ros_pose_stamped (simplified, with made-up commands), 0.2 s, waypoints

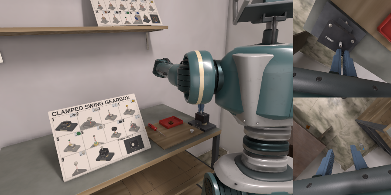R 390 -228 179, -1 0 -100, -2 100 0, 40. L 505 75 97, 1 0 -100, 54 84 0, 6. Base. Camera -550 346 530, 95 6 -30, 5 -100 -6
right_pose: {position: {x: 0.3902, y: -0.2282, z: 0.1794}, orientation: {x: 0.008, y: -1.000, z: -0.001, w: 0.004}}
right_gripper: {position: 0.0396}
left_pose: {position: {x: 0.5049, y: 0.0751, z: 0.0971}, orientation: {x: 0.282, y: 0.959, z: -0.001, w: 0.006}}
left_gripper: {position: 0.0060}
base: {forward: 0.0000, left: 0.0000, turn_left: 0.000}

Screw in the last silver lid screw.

right_pose: {position: {x: 0.3900, y: -0.2282, z: 0.1795}, orientation: {x: 0.008, y: -1.000, z: -0.002, w: 0.003}}
left_pose: {position: {x: 0.5049, y: 0.0751, z: 0.0971}, orientation: {x: 0.428, y: 0.904, z: 0.002, w: 0.005}}
left_gripper: {position: 0.0036}
base: {forward: -0.0002, left: 0.0001, turn_left: 0.000}
